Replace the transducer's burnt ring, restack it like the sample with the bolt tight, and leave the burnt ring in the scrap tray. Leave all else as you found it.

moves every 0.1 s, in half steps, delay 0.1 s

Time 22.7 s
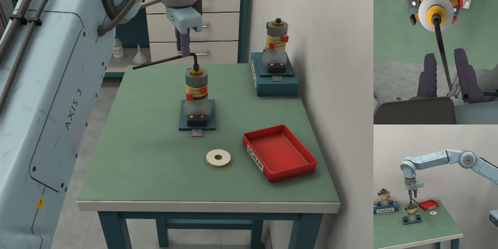C537 R490580428500600500532500405022e472522349

R500502500
R500516500
R499528498
R503522495
R504508492500500500485
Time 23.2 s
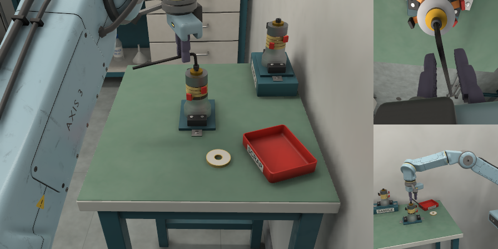C537 R490584428500600500532500405022e472522350

hold
hold
hold
R499500498500494500497
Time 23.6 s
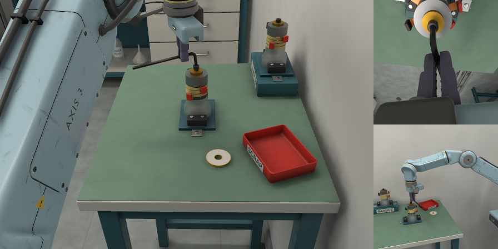C537 R491584427500600500532500405005e472521349

R504498492497466505500
R508496485495434510500
R513496481496420508500
R515498481499418503500
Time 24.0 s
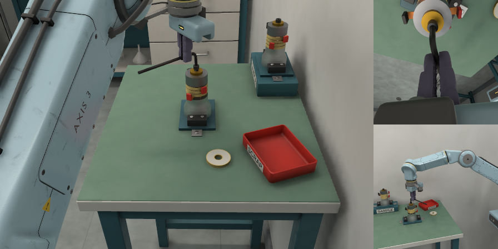C537 R492584425496600497561500421004e475522348

R515500482498416501500
R519500486498418501500
R519500488498418501500
R520498491500422500500
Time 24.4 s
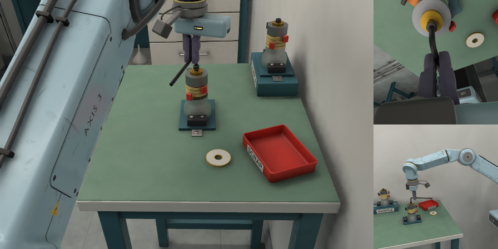C537 R496584422498600495596500471004e479520346

R517494493500444500500
R511490494500472500500
R505482496497490499500
R503478497
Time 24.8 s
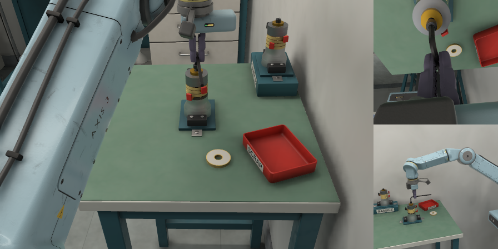C537 R498582421500600495600501507004e482520345

R499486498
R498494501
hold
R500500500
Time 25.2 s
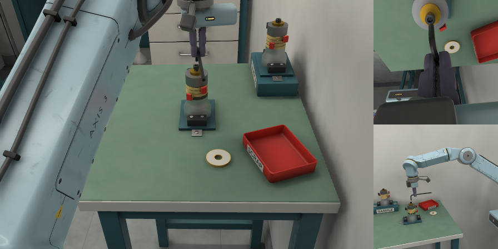C537 R498580421500600494600500507004e481520345

hold
R499496498
R495480491500506500500
R491468484501514497500
R489482478504542494500
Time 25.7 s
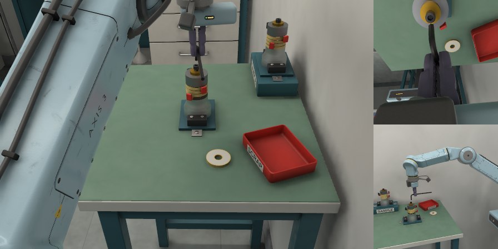C537 R498578420500600494600500505004e481518344

R486504477506570492500e470458478
R487522473507584489500e453458484
R484530469507588489500e451462484
R483534466507588489500e455470485
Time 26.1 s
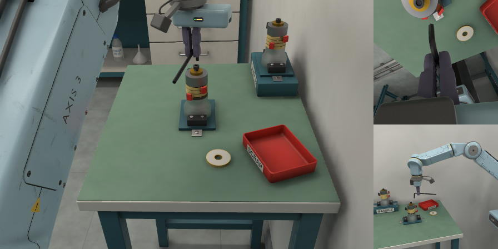C537 R495578415504600498592496461004e474509340

R484538463507586489500
R482540462507586489500
R480540462508586491500
R480540462508588491500
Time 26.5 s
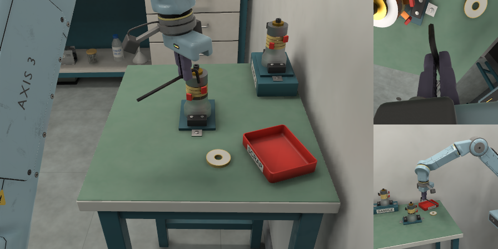C537 R491587407510599499549494413004e465504337

R482540462505586490500
R482540462505586490500
R482540462507588489500
R480538462507588489500
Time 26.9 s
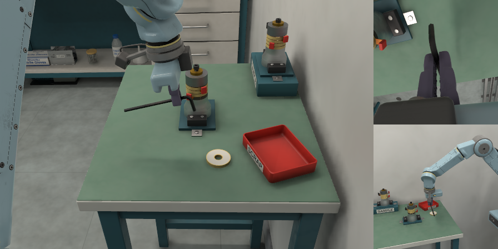C537 R487596399515599496486498401004e454503337

R480540462507586489500
R480542462507586489500
R480540462508586491500
R480540462508586491500
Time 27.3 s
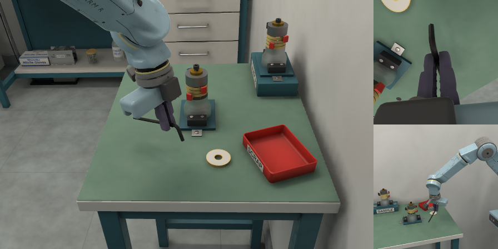C537 R483605391518598490429506430004e443506340

R482540464507580489500
R486542475506556492500
R493542485503532497500
R498528494
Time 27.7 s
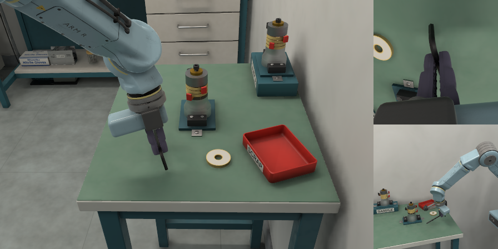C537 R479614384517597485403514479004e433511343

R497514499500504500500
R491506499501508502500
R487506498501516504500e506498500
R484504497502518506500e510496499
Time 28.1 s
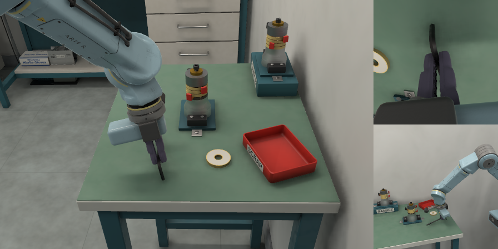C537 R478618383515598485402514488004e433513344

R486506496504516507500e508496498
R487508498507514508500
R487512500511514507500
R489516499513512506500
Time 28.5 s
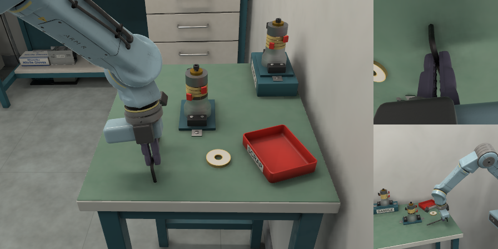C537 R475619382509599486400509501004e435512344

R489522499513510508500
R493526498514506510500
R497528499513504508512
R502520499510502505500
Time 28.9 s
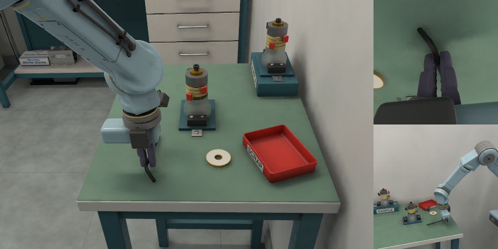C537 R473620382502600496400503509005e438509342

R504504499
hold
hold
hold
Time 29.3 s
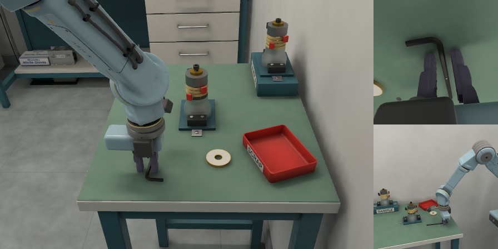C537 R474623382500600500400500510018e442509342

hold
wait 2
R501472504
R503446510500494500540
R505448517500468500540
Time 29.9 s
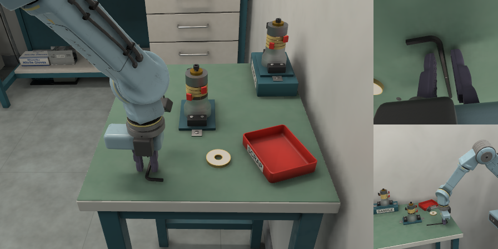C537 R474621383500600500400500510018e441508341

R510468526498438501540
R513478534498424501540
R514478537498422501530
R515476539500420500500
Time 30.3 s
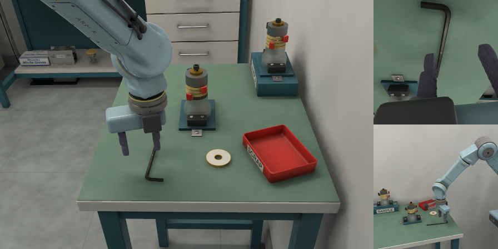C537 R476612388500600500404500471056e445504338

R515478539500422500500
R514476537500422500500
R515478539498420501500
R517478539499420503500
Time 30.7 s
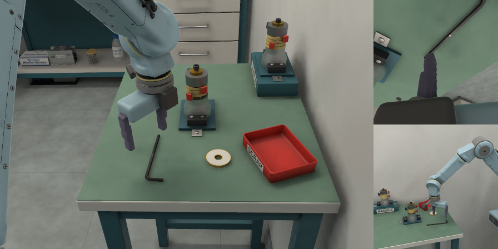C537 R479607396500600500437500422072e453504339

R517478539501422502500
R515478539500422500500
R515478539500420500500
R515478539500420500500
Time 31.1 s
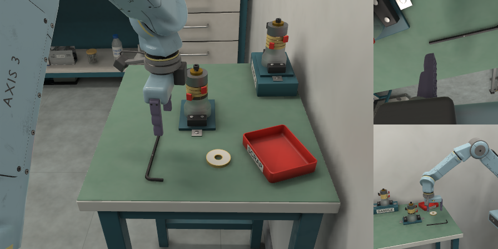C537 R482601405500600500492500400072e461507340

R514476537500422500500
R515478539500420500500
R515478539501420502500
R515476539501420502500
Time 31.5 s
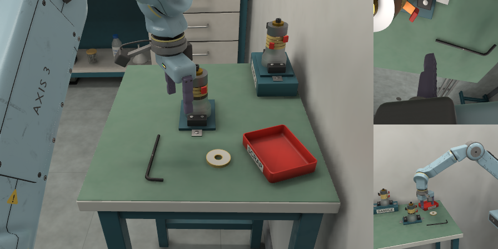C537 R485596413500600500550500413072e468510342

R514478537500422500500
R515478539500422500500
R515478539500422500500
R513480534500430500500
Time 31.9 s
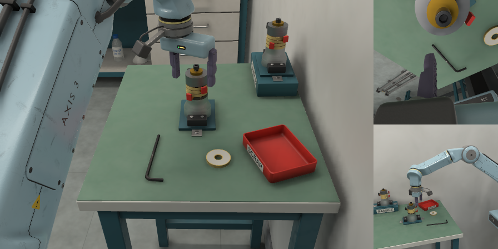C537 R489591422500600500590500457072e473517346

R509484527500444500500
R505490517501466502500
hold
hold
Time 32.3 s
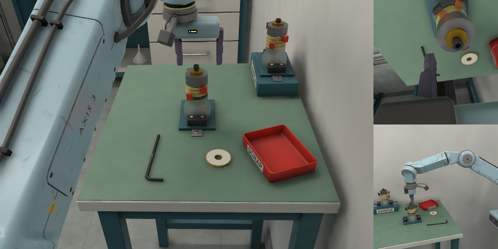C537 R491587428500600500600500496072e476523349

hold
R502516506499500498488
R504530511
R503538510500500500500
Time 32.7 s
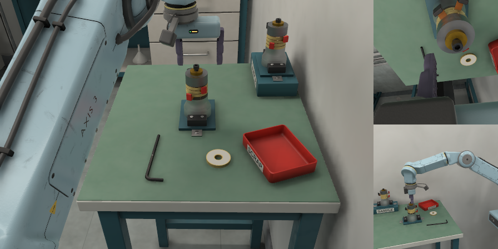C537 R491588428500600500600500497070e476524349

R503534501
R501522497
R500514500
R503506501
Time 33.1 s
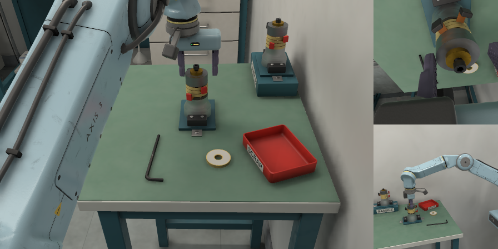C537 R491595429500600500600500497060e477527351

R504502501
hold
hold
R502500499500500500460
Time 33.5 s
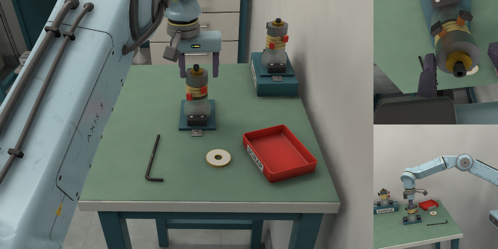C537 R492596429500600500600500497060e477528351

R502498499500500500460
R502498499500500500460
R502500499500500500460
R502500499500500500490
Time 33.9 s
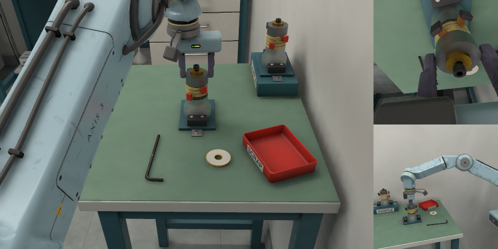C537 R492596429500600500600500497049e477528351

R502500499500500500490
R502500499500500500490
hold
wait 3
R502480499
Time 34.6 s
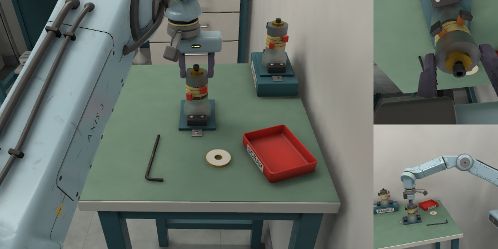C537 R492596429499600500600501497049e477528351

R500462500
R500448500
R500450500
R501446502
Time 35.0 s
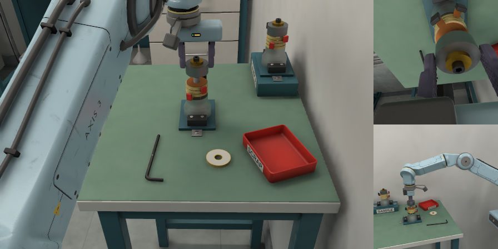C537 R492589429499600500600501497049e477526351

R502448499
R513458496
R530476488
R548516480
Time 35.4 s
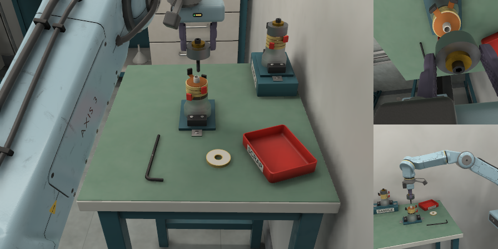C537 R494579429499600500600501497049e476524350

R559556475
R565578475e548512487
R565580475
R559576475
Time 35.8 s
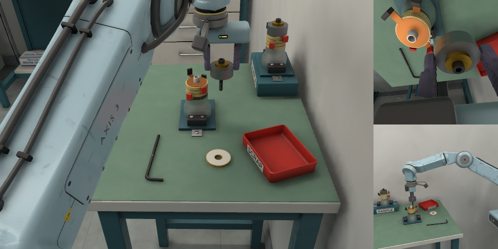C537 R507592424499600500600501497049e484525347

R548572480
R529570486
R515568493
R501562497
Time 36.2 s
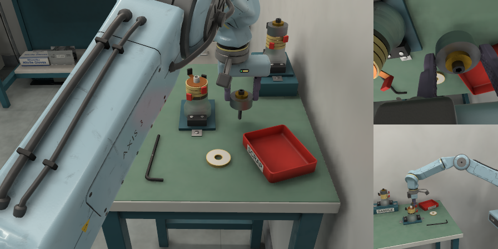C537 R516608420499600500600501497049e492531347

R499554498
R500538500
R500520500
R500506500
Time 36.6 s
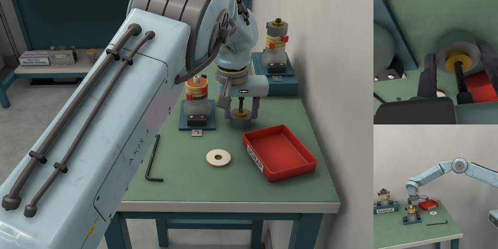C537 R516619420499600500600501497049e493536349

R500502500501500497514
R498500501
R496498499500500500500
hold
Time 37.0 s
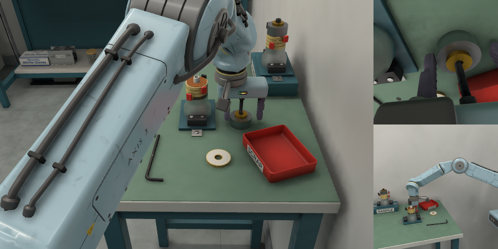C537 R516619420500600501600500497063e493536349

hold
hold
R500474500
R498442501
R490414503
